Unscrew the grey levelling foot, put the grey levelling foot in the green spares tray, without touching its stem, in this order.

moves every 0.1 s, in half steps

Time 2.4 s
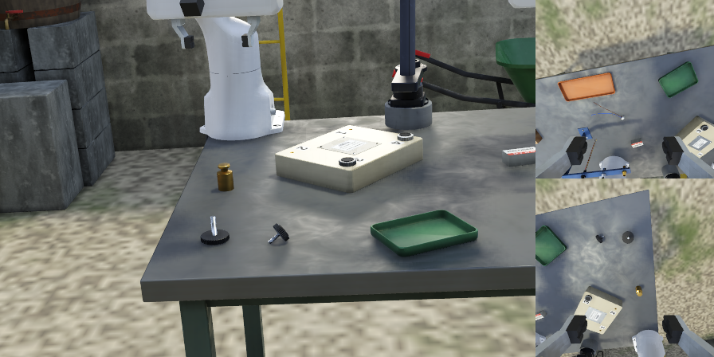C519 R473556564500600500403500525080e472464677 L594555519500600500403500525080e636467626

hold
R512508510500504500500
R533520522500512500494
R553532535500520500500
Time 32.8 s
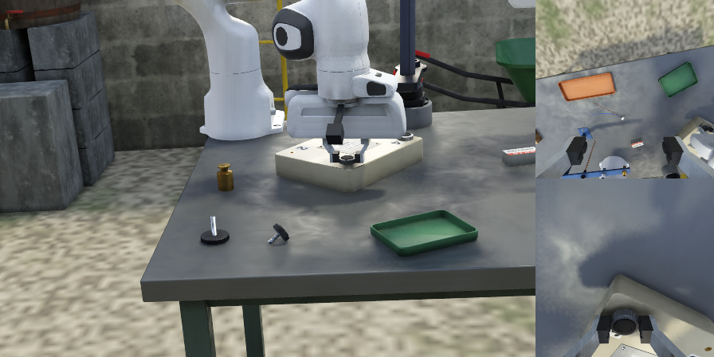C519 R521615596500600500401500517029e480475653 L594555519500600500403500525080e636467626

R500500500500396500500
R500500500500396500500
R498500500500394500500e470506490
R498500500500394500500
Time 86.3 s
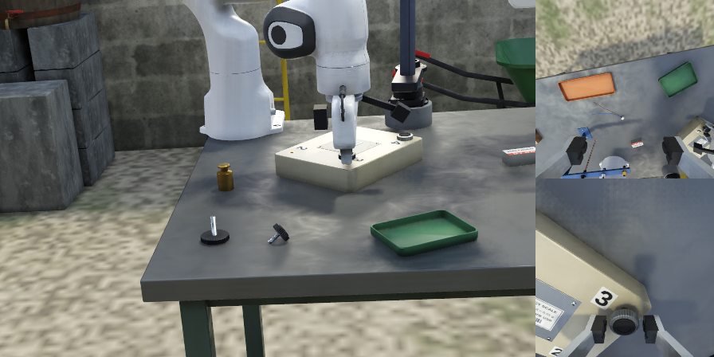C519 R521614597500600501478501402038e467477650 L594555519500600500403500525080e636467626

R500500500498602500500
R500500502500602500500
R500500500500602500500e520496506
R500500500500602502500e518496507
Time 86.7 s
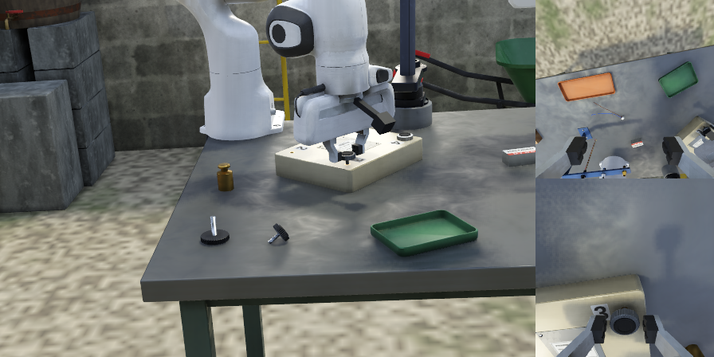C519 R521614597500600500414500449038e473475652 L594555519500600500403500525080e636467626

R500500500500604500500
R500500500500602500500
R500500500500602500500
R500500500500602500500
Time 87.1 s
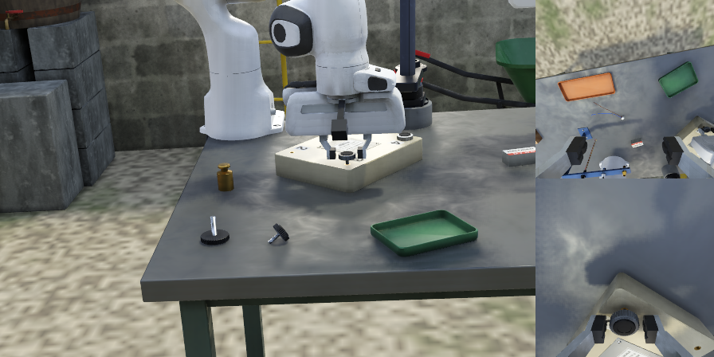C519 R521614596500600500404500528038e478474654 L594555519500600500403500525080e636467626

R500500500500602500500
R500500500500602502500
R502498502500598502488
R500498502500568500500
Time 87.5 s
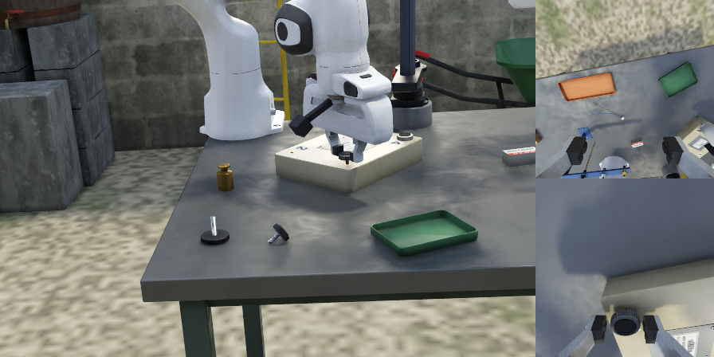C519 R521614597500600500453500588038e482474656 L594555519500600500403500525080e636467626

R500500500500534500500
R500502500500512500500
hold
hold
R502500500500498500495
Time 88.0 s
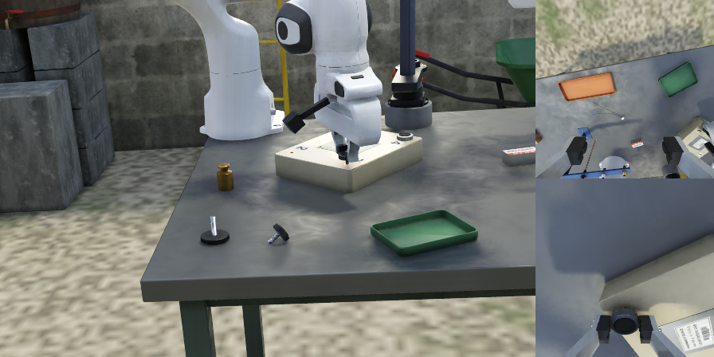C519 R521613597500600500468500595029e483474657 L594555519500600500403500525080e636467626

hold
hold
R502500500500452500500
R502500500500406500500
R500500500500392500500
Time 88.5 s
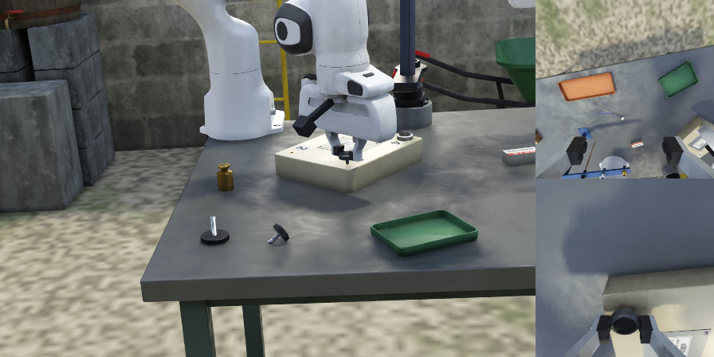C519 R521613597500600500429500570029e482474656 L594555519500600500403500525080e636467626

R500500500500394500500e475504488
R500500500500394500500e473504487
R500500500500394500500
R500500500500396500500
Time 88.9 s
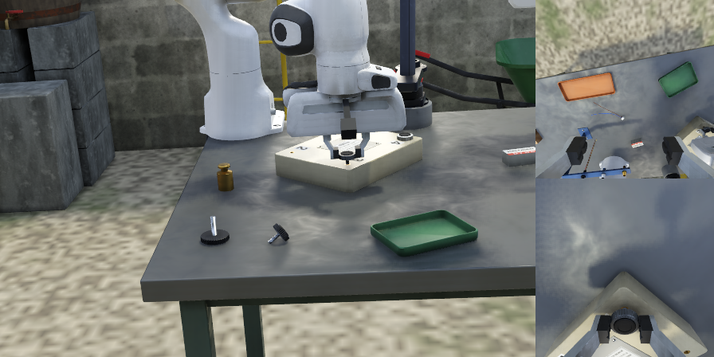C519 R521613597500600500400500493029e476475653 L594555519500600500403500525080e636467626

R500500500500396500500
R500500500500394500500
R500500500500394500500
R500500500500396498500
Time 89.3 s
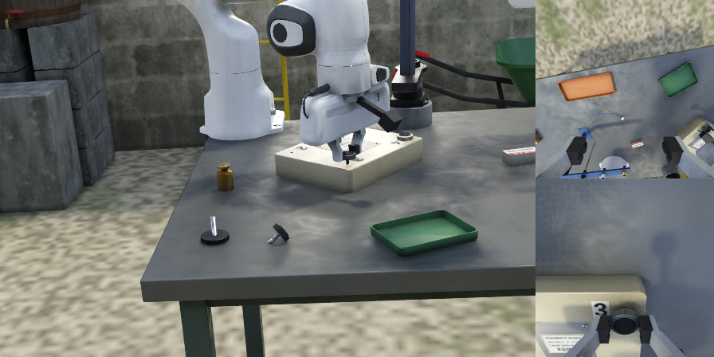C519 R521613597500600500438500422029e471476651 L594555519500600500403500525080e636467626

R500500500500396498500
R498500500500394500500e467510488
R498500500500394500500e465512486
R500500498500396500500e467512488
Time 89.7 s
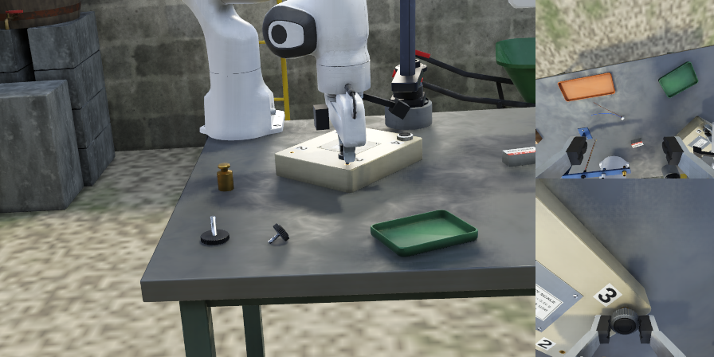C519 R521613597500600500517500401029e464478649 L594555519500600500403500525080e636467626

R500500498500396500500
R500500498500396498500
R500500498500396500500
R500500498500396500500
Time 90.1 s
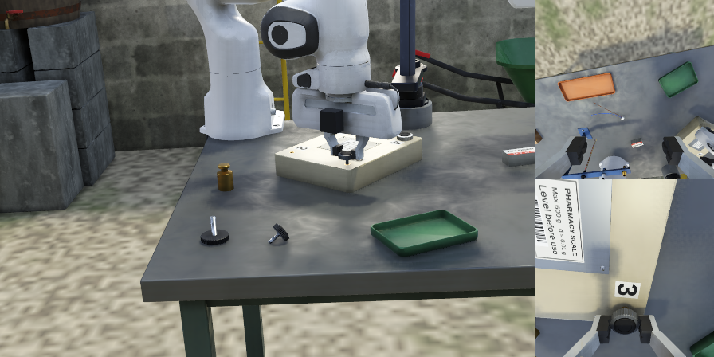C519 R521613597499600500584500446029e458481647 L594555519500600500403500525080e636467626

R500500498502394500500
R500500498502394500500
R500500498500396500500
R500500498500396500500e461524489
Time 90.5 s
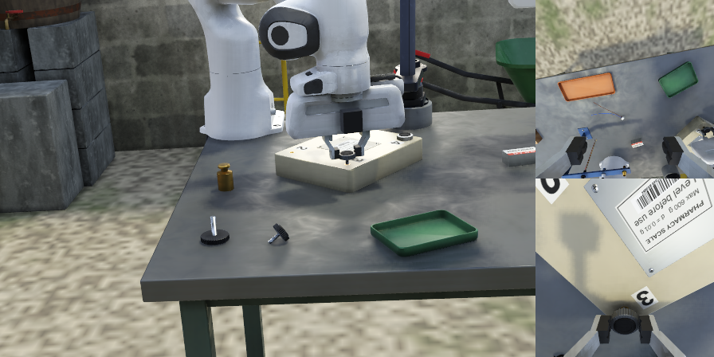C519 R521613597500600500597500526029e450484645 L594555519500600500403500525080e636467626

R500500498500396500500
R500500498500396500500
R502500498500402500510
R502500498500444500509
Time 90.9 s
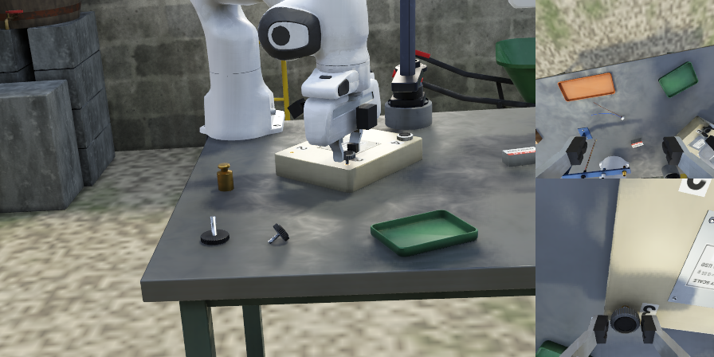C519 R521613596500600499552501585039e443489643 L594555519500600500403500525080e636467626

R500502500502496500500
R500502502502550500500
R500500502500590500500
R500500500500604500500
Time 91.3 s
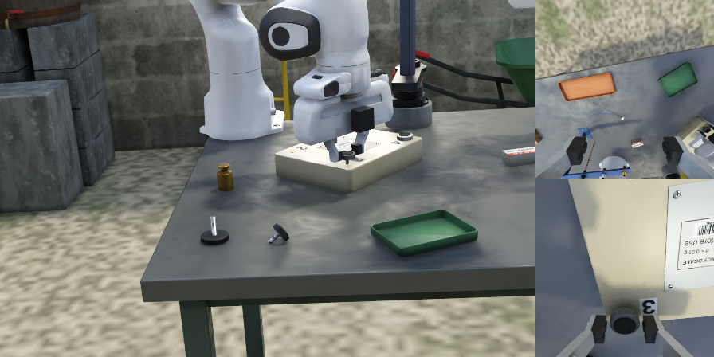C519 R521613597500600500584500554038e445488644 L594555519500600500403500525080e636467626

R500500500500606500500
R500500500498604500500e528482507
R500500500498604500500
R500500500500604500500
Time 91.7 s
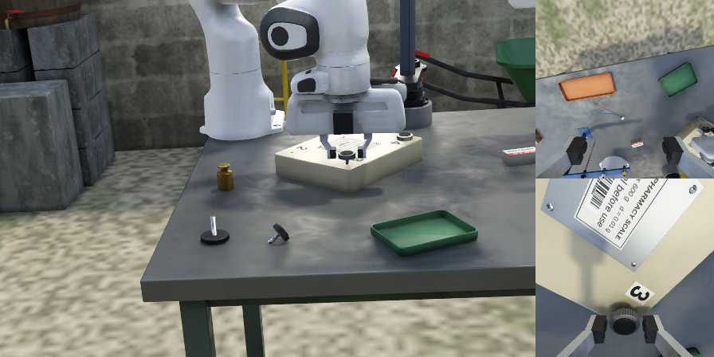C519 R521613597500600500597500474038e452483645 L594555519500600500403500525080e636467626

R500500500500602500500
R500500500500602500500
R500500500500602500500
R500500500498602500500
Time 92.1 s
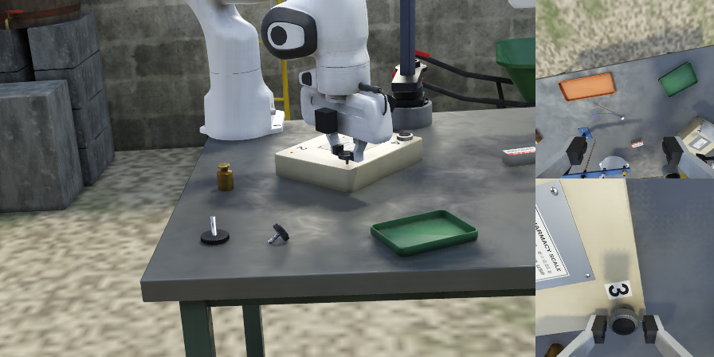C519 R521613596500600500548500412038e460480647 L594555519500600500403500525080e636467626

R500500500498604500500
R500498500500604500500
R500498500500602500500
R500500500500602500500
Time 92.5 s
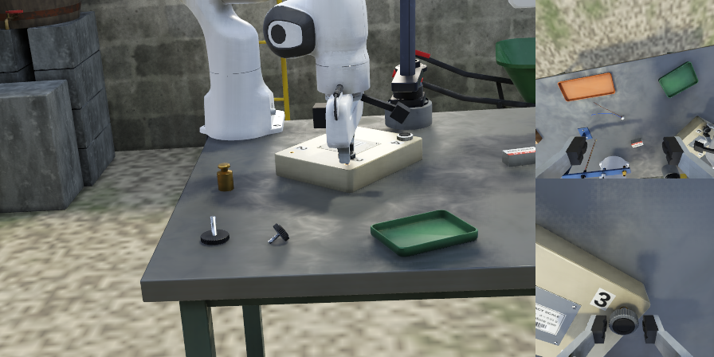C519 R521613596500600500468500405038e467477650 L594555519500600500403500525080e636467626

R500500502500602500500
R500500502500602502500e522494508
R500500500500602502500
R500500500500602500500
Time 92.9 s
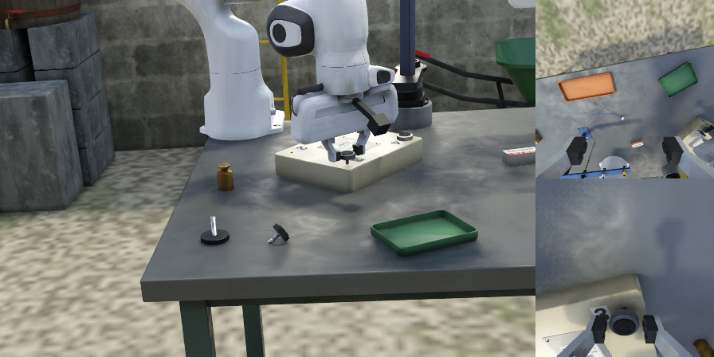C519 R521613596500600500409500458038e472475652 L594555519500600500403500525080e636467626

R500500500500602500500
R500500500500602500500
R500498500498602500500
R500500500500604502500
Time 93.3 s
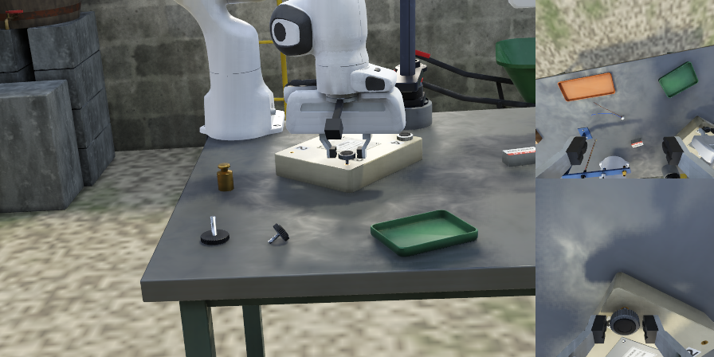C519 R521613597500600500407500537038e478474654 L594555519500600500403500525080e636467626

R500500500500604502500
R500500500500602500500
R502498500500596500489
R500500500500566500500
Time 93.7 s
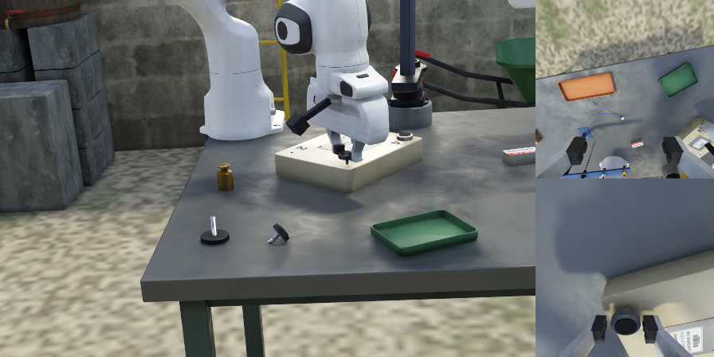C519 R521613596500600500458500591033e482474656 L594555519500600500403500525080e636467626

R500500502498534500500
R500500500498512500500
R500500500500502500495
hold
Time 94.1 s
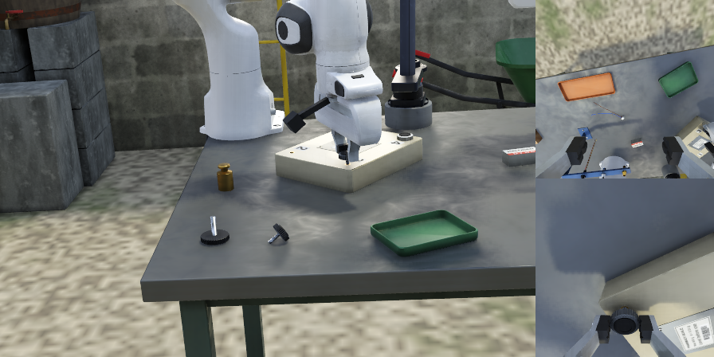C519 R521613597500600500468500595029e483473657 L594555519500600500403500525080e636467626

hold
hold
hold
R500500500500452500500
R500500500500406500500e478502490
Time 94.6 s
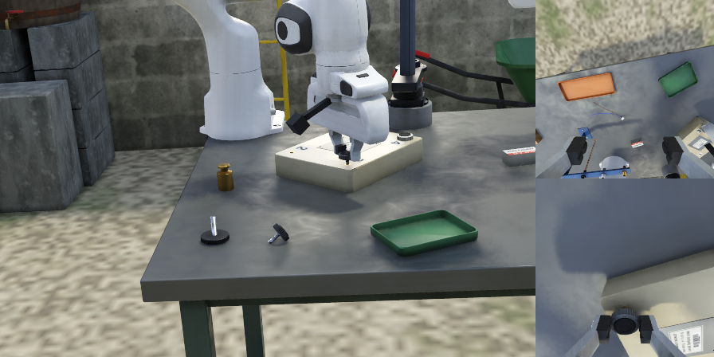C519 R521613597500600500444500583029e482474656 L594555519500600500403500525080e636467626

R500500500500394500500e475504488
R500500500500396500500e478504490
R500500500500396500500
R500500500500394500500
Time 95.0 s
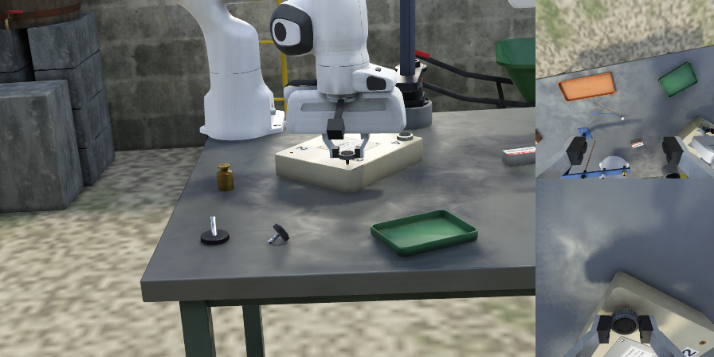C519 R521613597500600500401500515029e477474654 L594555519500600500403500525080e636467626

R500500500498394500500
R500500500498396500500
R500500500500396500500
R500500500500394500500
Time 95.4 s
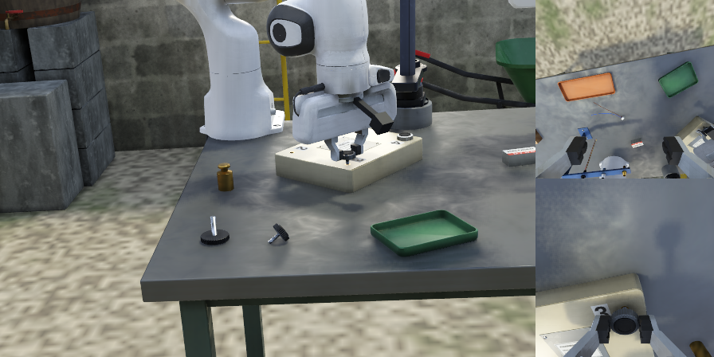C519 R521613597500600500423500436029e472475652 L594555519500600500403500525080e636467626

R500500500500394500500
R500500500500396500500e467510488
R500500500500396500500
R500500500500394500500
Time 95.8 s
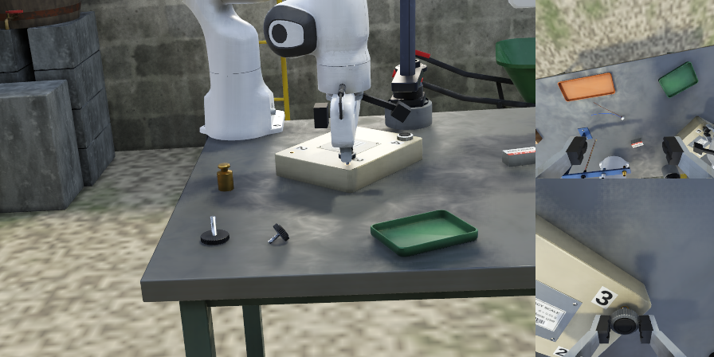C519 R521613597499600500495500400029e466477650 L594555519500600500403500525080e636467626

R500500500500394498500
R500500500500396498500
R500500500500396500500
R500500500500394500500
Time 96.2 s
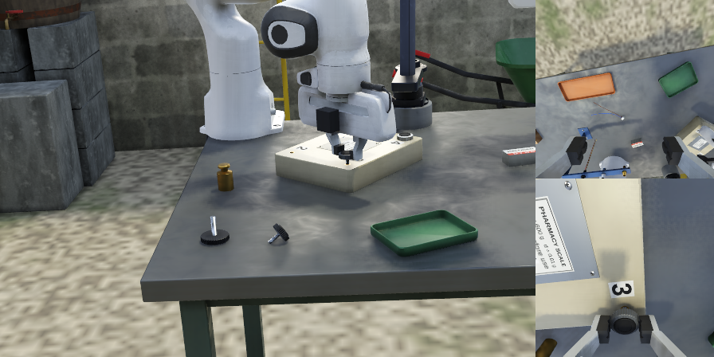C519 R521613597500600500571500430029e459480647 L594555519500600500403500525080e636467626

R500500500500394500500
R500500500500396500500e461520489
R500500500500396500500
R500500500502396500500
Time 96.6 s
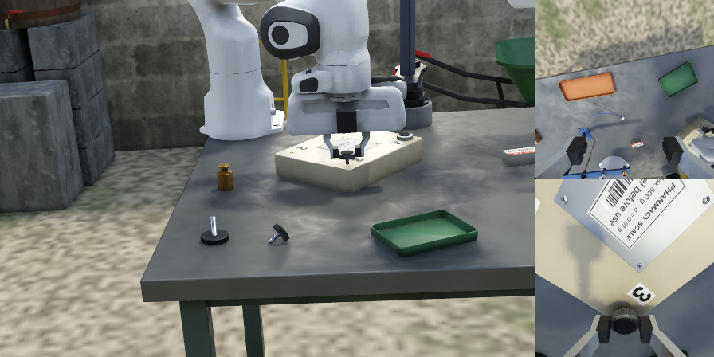C519 R521613597500600500600501505029e451484645 L594555519500600500403500525080e636467626

R500500500502396500500
R500500500500394500500
R500500500500394500500
R500500500502404500510
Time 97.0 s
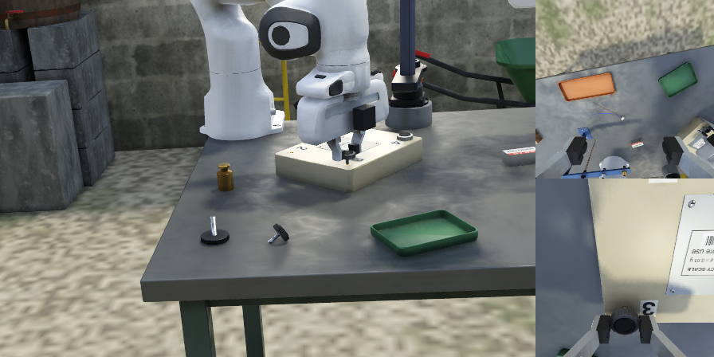C519 R521613597500600500564500577029e444488644 L594555519500600500403500525080e636467626

R500500500502446500509
R500500500500496500500
R500500500500550498500
R500500500500588500500e519486505
